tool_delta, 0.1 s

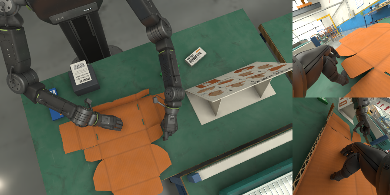R -161 1113 230, 1 100 -1, 100 -1 -3, 70, tips 12 -2 104, 18 81 105, 3 80 104, -10 81 102, -24 82 89. L 79 1093 175, -27 90 -36, -11 34 93, 28, tips 12 -11 90, 13 -67 91, 5 -37 62, -8 -34 56, -18 -33 50. Base. Camera 1927, 0 95 30, 100 0 0

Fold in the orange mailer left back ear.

R501498518502501500510t502498501i500500500m499518500r500500500 L509493496500515495501t507501499i500500500m500500500r500500500l500500500 B500500500
